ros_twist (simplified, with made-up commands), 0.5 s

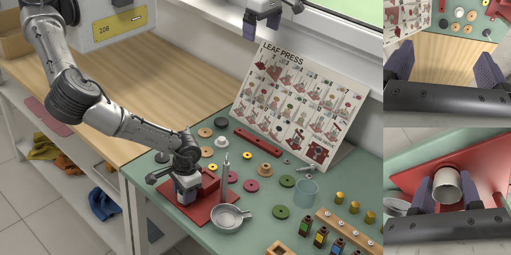R 535 -131 44, 0 0 -100, -98 17 0, 41. L 473 215 427, 0 0 -100, 0 -100 0, 94. Base. Camera 1176 -724 994, -56 54 -63, 68 73 2

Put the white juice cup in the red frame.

right_twist: {linear: {x: 0.000, y: 0.000, z: -0.017}, angular: {x: -0.01, y: 0.01, z: 0.00}}
right_gripper: {position: 0.037}
left_twist: {linear: {x: 0.000, y: 0.000, z: 0.000}, angular: {x: 0.00, y: 0.00, z: 0.00}}
left_gripper: {position: 0.094}
cmd_vel: {linear: {x: 0.000, y: 0.000}, angular: {z: 0.000}}
